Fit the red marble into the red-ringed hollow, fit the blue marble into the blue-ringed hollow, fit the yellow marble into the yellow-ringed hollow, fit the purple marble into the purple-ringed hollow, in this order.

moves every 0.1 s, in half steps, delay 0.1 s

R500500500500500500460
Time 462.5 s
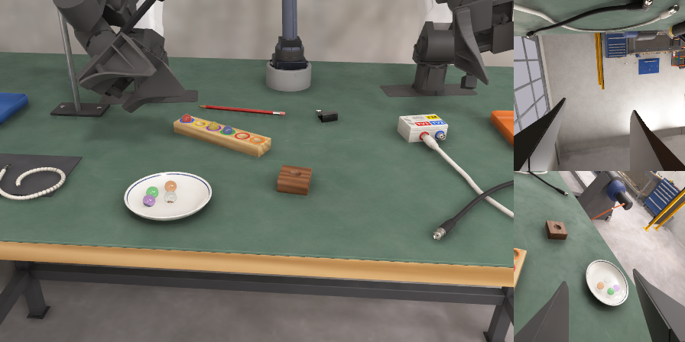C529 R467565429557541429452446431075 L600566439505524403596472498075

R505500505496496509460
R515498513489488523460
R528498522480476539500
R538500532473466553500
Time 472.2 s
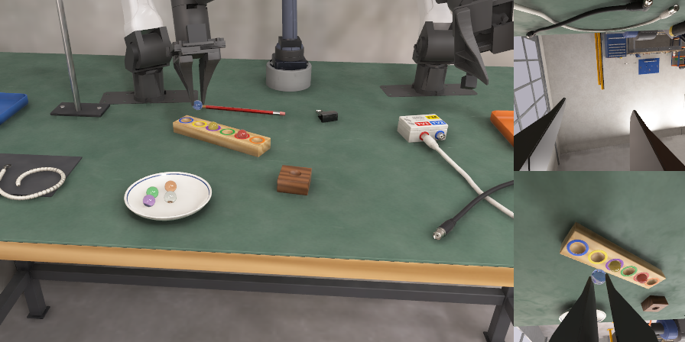C529 R471584459505595468599498512015 L600566439505524403596472498075

R471524517503528503500
R484518510502518501500
hold
hold
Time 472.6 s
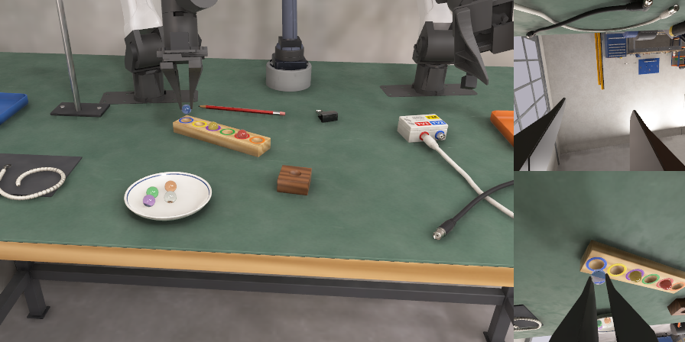C529 R468587461501595469600499499015 L600566439505524403596472498075

R498502500
R498504500
R498514499497502503500
R497526497495502503500
R499526496
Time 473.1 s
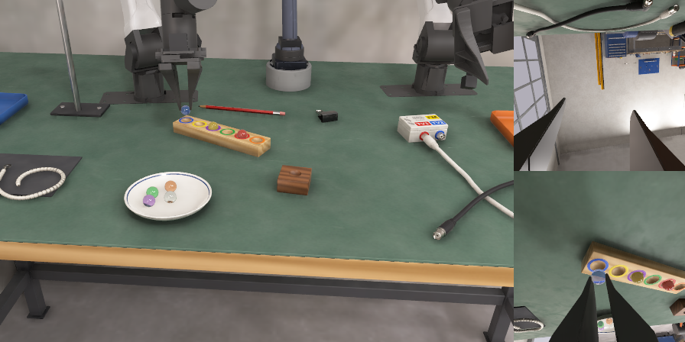C529 R468588461500595469600500499015 L600566439505524403596472498075

R500518498498500500511
hold
hold
hold
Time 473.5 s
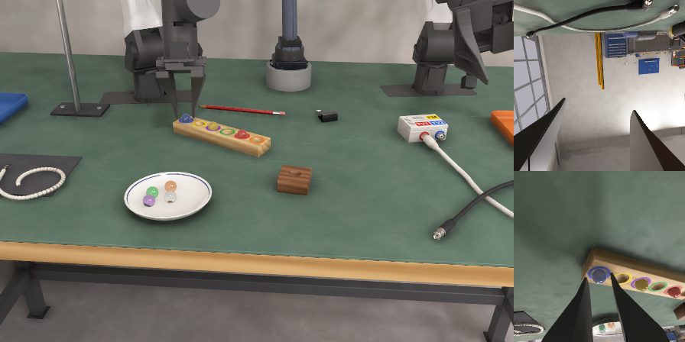C529 R468591461499594467600500499026 L600566439505524403596472498075

hold
hold
R502482500500496500500
R507464496498492499500
R526458481497482497500
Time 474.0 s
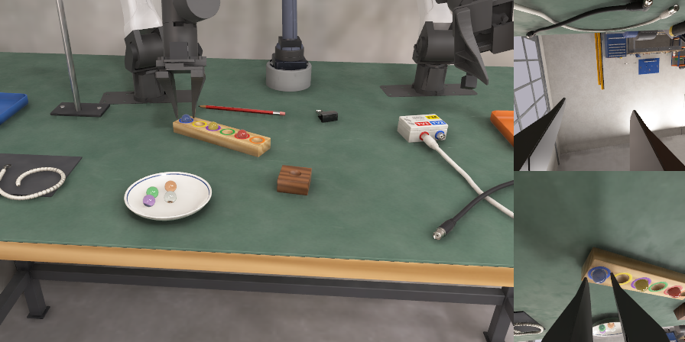C529 R468590461499595467600500499026 L600566439505524403596472498075

R546468469495472497500
R557484462498468499500
R557498464498468500500
R545510471498472500500
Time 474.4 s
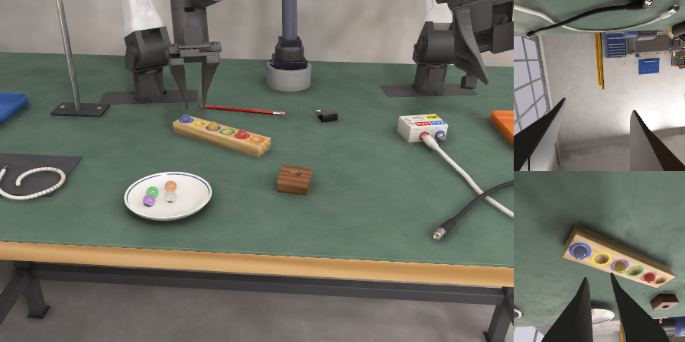C529 R474585457505594466599499514026 L600566439505524403596472498075

R531518483498478499500
R517514492
hold
hold
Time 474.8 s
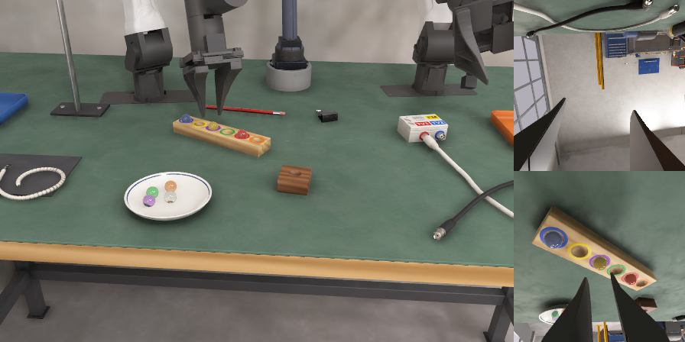C529 R480587453510593466596499527026 L600566439505524403596472498075

hold
R502518501502496501500
R502530501504496501500
R500530502
